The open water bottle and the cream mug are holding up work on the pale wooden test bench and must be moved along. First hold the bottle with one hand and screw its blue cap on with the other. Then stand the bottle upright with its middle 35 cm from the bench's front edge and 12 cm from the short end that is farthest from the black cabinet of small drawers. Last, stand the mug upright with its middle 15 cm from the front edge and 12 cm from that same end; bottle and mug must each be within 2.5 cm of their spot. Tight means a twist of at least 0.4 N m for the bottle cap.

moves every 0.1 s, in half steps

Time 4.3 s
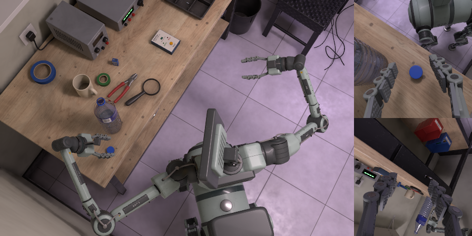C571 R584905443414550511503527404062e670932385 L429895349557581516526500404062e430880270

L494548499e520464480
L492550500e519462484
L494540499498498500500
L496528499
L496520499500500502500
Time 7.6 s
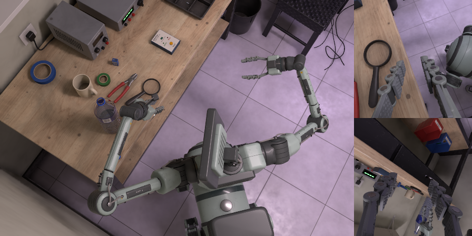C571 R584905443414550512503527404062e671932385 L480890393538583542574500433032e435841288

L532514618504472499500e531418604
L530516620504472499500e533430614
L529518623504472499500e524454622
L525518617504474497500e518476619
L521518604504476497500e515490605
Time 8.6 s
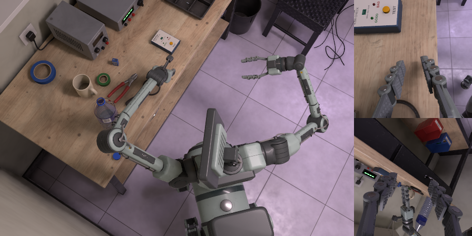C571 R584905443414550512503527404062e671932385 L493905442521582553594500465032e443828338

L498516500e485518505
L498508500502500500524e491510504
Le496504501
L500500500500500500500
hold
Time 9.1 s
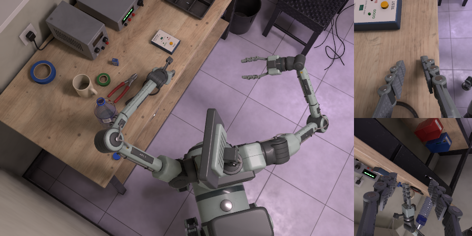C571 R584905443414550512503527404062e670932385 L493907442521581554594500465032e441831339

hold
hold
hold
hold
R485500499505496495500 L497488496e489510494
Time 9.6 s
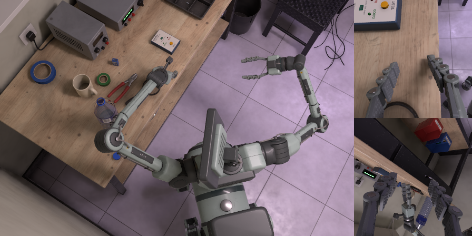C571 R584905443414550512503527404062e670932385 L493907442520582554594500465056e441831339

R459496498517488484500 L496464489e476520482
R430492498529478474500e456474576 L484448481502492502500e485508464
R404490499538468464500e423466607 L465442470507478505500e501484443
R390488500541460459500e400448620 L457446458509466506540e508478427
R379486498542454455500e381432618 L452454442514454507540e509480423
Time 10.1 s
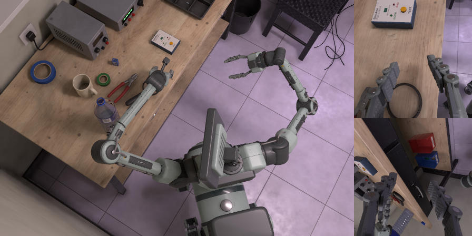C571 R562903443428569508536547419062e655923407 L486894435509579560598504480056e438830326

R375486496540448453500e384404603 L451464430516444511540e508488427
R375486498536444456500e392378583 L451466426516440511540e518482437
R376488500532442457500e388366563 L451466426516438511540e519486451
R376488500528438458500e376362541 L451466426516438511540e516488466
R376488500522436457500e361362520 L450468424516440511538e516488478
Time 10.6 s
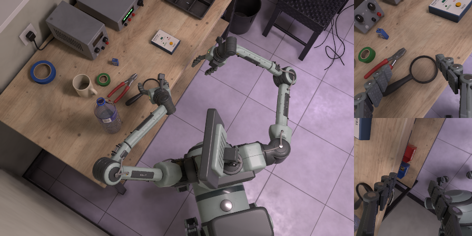C571 R528899443462592504588538471062e621890428 L473884415466567566593512536091e441827310

R376488502516434458500e346366496 L452468422517440513500e513488491
R382488503511436463500e342384472 L450468422517440513500e507492507
R397490504506444468500e350412454 L450468424516440511500e519482504
R417492502503456475500e367438447 L452468422516438511500e538468495
R439494502503466483500e395468452 L453466420516438511500
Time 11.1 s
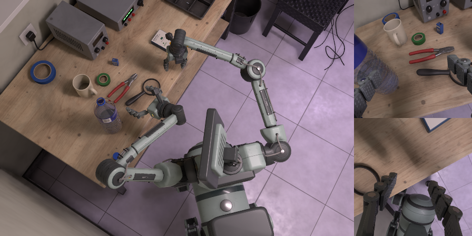C571 R500897443494600500597506522062e579862420 L461876396430553548562510578116e446823307

R460496502500478492500e430488465 L456468425516442511500
R480500500500490498500 L461472436514450509500
L469480449510460508500
L478484462505468507500
R498502500500500500500 L487490474503478504500
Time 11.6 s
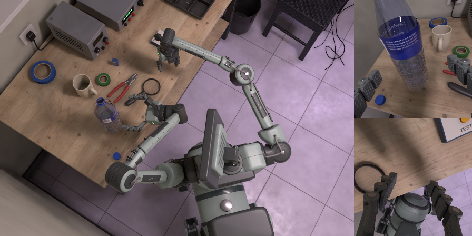C571 R493896443500600499594500535062e569860415 L450868378411542518520501598116e454818304

L494496489502490502500
hold
L500500500
hold
R500500500 L500504498493504497460
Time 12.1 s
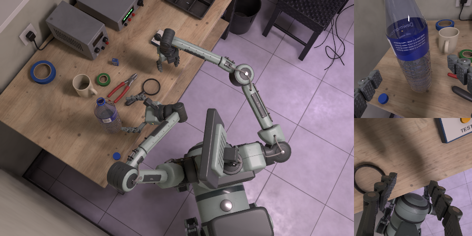C571 R493896443500600499593500536062e569860415 L449868376409541512513500599116e455817304

L501514494480512490460
L502524487462522481460
L502534481445534470500
L502542477436546466460e441562461
L499544474436554464461e464554442
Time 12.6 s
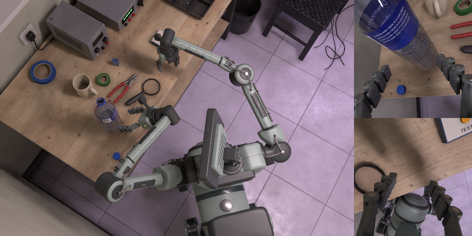C571 R493896443500600499593500535062e569860415 L449875372424564513542532585087e444828297

L500540471442560465500e478550433
L500536469448564463500e486550431
L497536466452568465500e493552432
L493532465458574464500e490562439
L493526463464578464500e491562445
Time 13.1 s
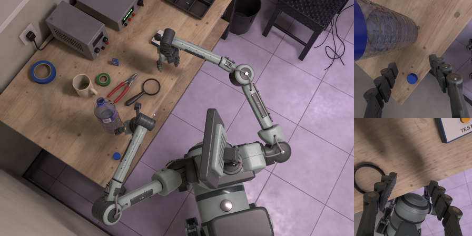C571 R493896443500600499593500535062e569860415 L448885363461591512591536521062e439844278

L490522461471580465500e500552447
L487520458476580464500e507544452
L486516458484582462500e512536457
L484514458493582463500e515530462
L482514459499582464500e513522471
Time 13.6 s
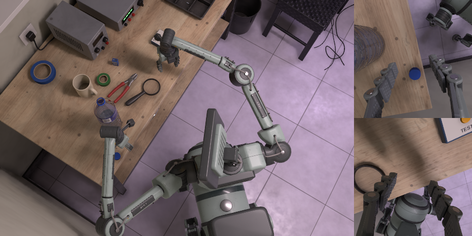C571 R493896443500600499593500535062e569860415 L444891351510599509578497438062e440857266

L480514459507582462500e510514480
L476514464515580460500e506508489
L474514471519576464500e502494502
L473512479520564467500e496490511
L477510488519550474500e489492516
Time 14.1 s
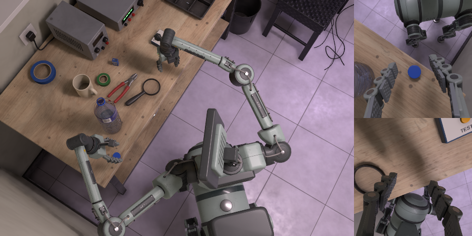C571 R493896443500600499593500535062e569860415 L438894343549587504518494402062e441859263

L482508493516536480500e489492516
L487506496510522488500e494490511
L494502499505510497500e497494507
hold
hold
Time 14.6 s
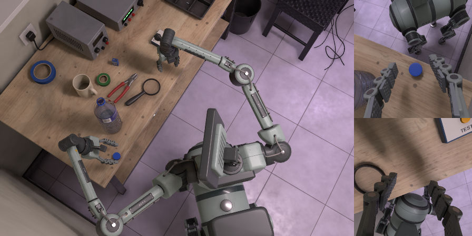C571 R493896443500600499593500535062e569860415 L435895342556583502503501400062e440857266

hold
L500524500498500500486
L498546500
L498546502
L498536500
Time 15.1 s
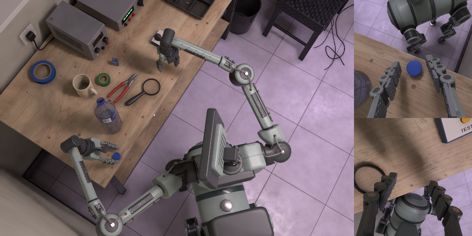C571 R493896443500600499593500535062e569860415 L435904342556583502503500400047e439859266

L498528500
L498520500
hold
L500502500
L500500500500500500460
L500500500500500500460
L500500500500500500460
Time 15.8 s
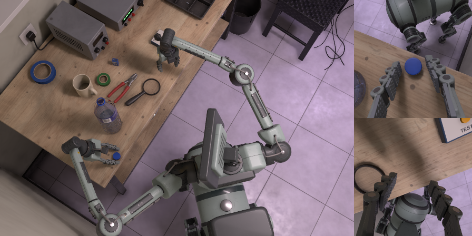C571 R493896443500600499593500535062e569860415 L435907342556583502503500400048e439860265

hold
hold
L500500500500500500460
L500500500500500500468
hold
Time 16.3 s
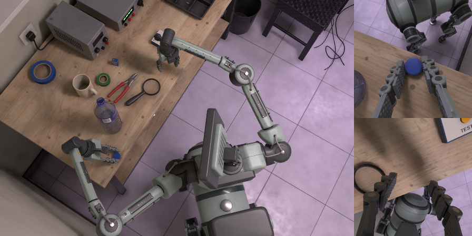C571 R493896443500600499593500535062e569860415 L435907342556583502503500400031e439860265

L500498500
L504488501
L507476503
L511462502
L513456502
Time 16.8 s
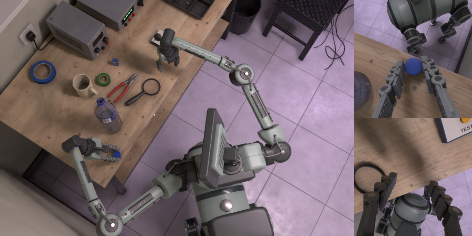C571 R493896443500600499593500535062e569860415 L436902343556583502503500400031e439859265

L509472502
L502492502
L500500500
hold
L504500501
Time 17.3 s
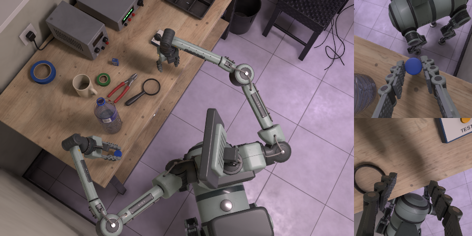C571 R493896443500600499593500536062e569860415 L437899343556583502503500400031e439859266

L525504511500492500500
L550510525500482500500e518488488
L580512541500474500500e526480485
L603510555500466500500e527478484
L610500562500462500500e526474489
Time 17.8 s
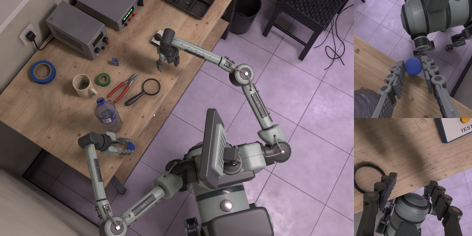C571 R493896443500600499593500536062e569860415 L454901352554583511522499402031e444855263

L605488569502462498500e518470500
L590478582504462497500e504464522
R503500504 L574474595502462498500e492454542
R511498516498500502500 L558480609502462498500e487444566
R522494530495500505500 L545490622504462497500e492434583
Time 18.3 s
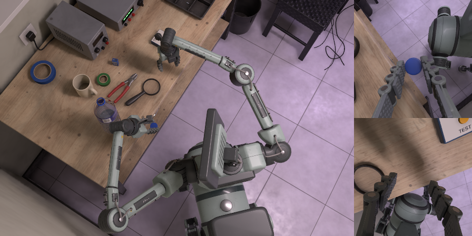C571 R494896444500600499593500536062e570860415 L476897372547584527551499414031e445842273

R536490548491500508500 L538496627504462499500e487442596
R545488560489500508500 L532498628504460499500e484452603
R542488559489500508500 L529500627504460499500e487462609
R536490548491500508500 L527504625504462497500e496466615
R525492536493500505500 L525504627504462497500e507466619
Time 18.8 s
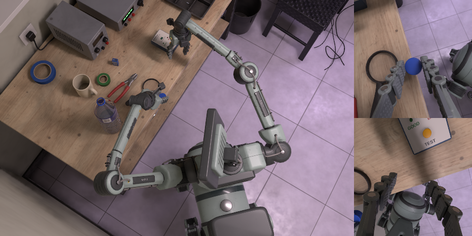C571 R505893459492599490593511535062e574861418 L486897410533584544581499441031e443827304

R517494525 L525504626504462499500e520468620
R508498511498500500500 L523504614504466499500e526476609
L520508600504472499500e525486595
R500500500 L513520577504480499500e515498576
L508532551504486499500e504510558
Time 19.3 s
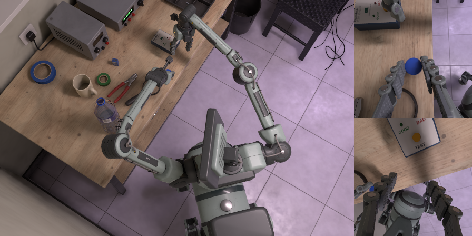C571 R507892462491599487593513535062e573861417 L492900439519583552594500466031e449822333

L504534528e491516536
L500530510e486518521
L498520502e484516511
L500512500500500500525e487512507
L500506500e495506503
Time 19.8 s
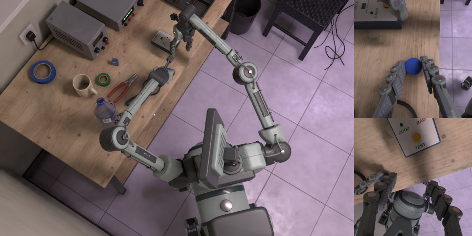C571 R507892462491599487593513535062e573861417 L493907442518583553595500469031e446826339

Le498502500
hold
hold
hold
L500496500
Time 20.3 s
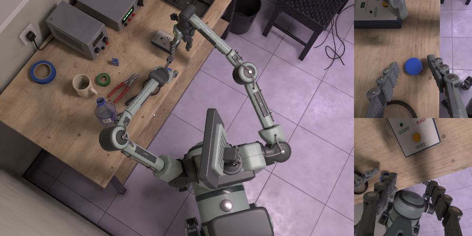C571 R507892462491599487593513535062e573861417 L493907442518583553595500469056e446826339

L498474492e481514485
R500500498502500500500 L492454479502496500500e463528467
R489502484504500497500 L472456451507478503500e463522438
R478504470505500497500 L457466427512460508540e481502414
R464508452509500494500 L459460416516446511540e497490413
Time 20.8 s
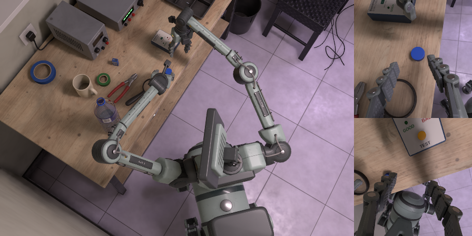C571 R505893459492599490593511535062e574861418 L487898432507580560599503484056e439830326

R456512442511500492500 L465450415519438513540e508488429
R456512442511500492500 L457448417519436515540e522480438
R466510452509500494500 L447452419519436513540e523482451
R475506464507500495500 L441454420519434513540e518486466
R481506475 L439456418519434515534e520484478
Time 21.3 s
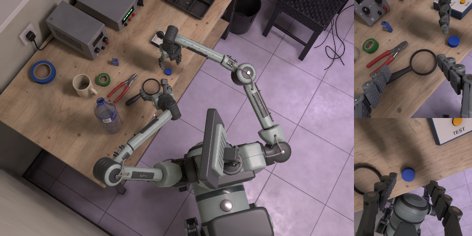C571 R495895445499600500594501535062e570860415 L475884409460566564589511544095e442827309

R489504488502500500500e497492495 L438456416519434515500e520484488
L438456416519434513500e530476486
L438456416519434513500e543466479
L441458418519436515500
L449462427517442513500
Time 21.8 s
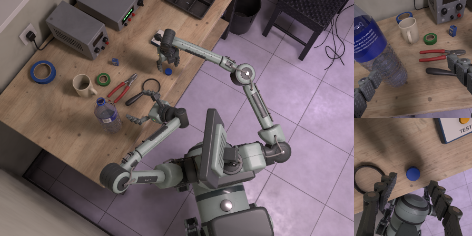C571 R493896444500600501594500535062e570859415 L458872386421548538546506589115e450821303

L457470439512452510500
L466478454507464507500
L477484468505474505500
L488492482503486504500
L497498495
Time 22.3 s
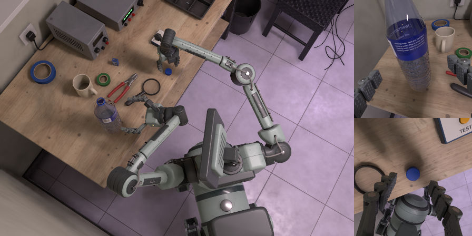C571 R493896444500600500594500535062e570859415 L450866375410541516518500598115e455818300

hold
hold
R502524500500500500486 L473512505500498500500
R502546498 L445526511
R498548500498500498500 L435532513
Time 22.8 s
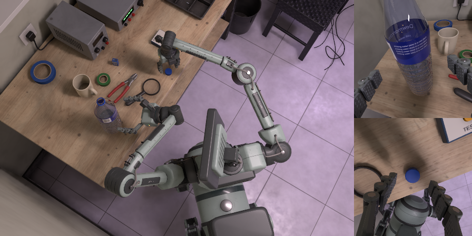C571 R494901443500600501594500535062e572861417 L444869376410541515516500599115e451821300

R500538498 L437530511
R502528498 L447524509
R502518500 L457520509
R500510500 L467514507
L476510503
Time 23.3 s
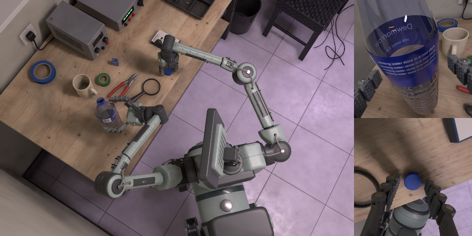C571 R494908443500600500593500535048e573865418 L430875379410541515517500599115e443828299

L488506502
L498502500
hold
R500500500500500500460 L500500500498498500460
R500500500500500500460 L500500500498498500460
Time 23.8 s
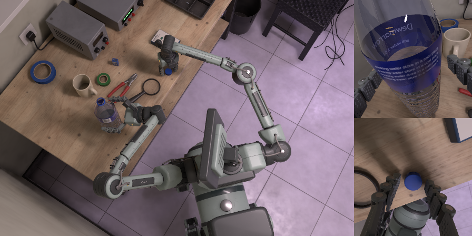C571 R493908443500600500594500535048e573865418 L428876379410541515516500599115e442829299

R500500500500500500460 L500500500500500500460
R500498500500500500460
R500500500500500500462 L500500500500500500460
L502500500500500500466
hold
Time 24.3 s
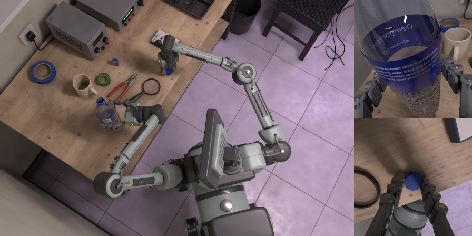C571 R493908443500600500593500536031e573865418 L428876379410541514516500599083e442829299

L500500500
R500500500
hold
hold
hold
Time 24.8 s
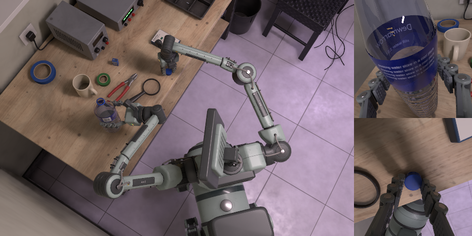C571 R494908443500600500594500535031e573865418 L429876379410541515516500599075e442829299

L508482509500500500492
L518464519500502500500
L534454536499514504500
R502496500 L547458552495528507500
R504474499 L553472559494538511500
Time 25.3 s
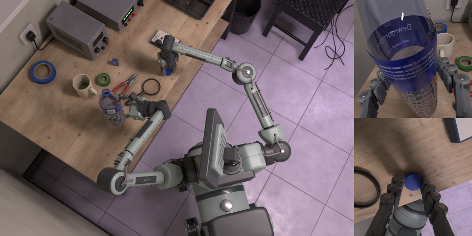C571 R493908443500600500593500535031e573865418 L436868386411539523526503596073e446824302

R508444498 L553488561492544512500
R522414496501498506500 L555494560492546512500e485510517
R537394491500496512500e551444498 L559494560492546512500e468524525
R551388488501494514500e566436495 L560496557492546512500e472522522
R550388484501494516500e564444493 L560496555492544512500e484512513
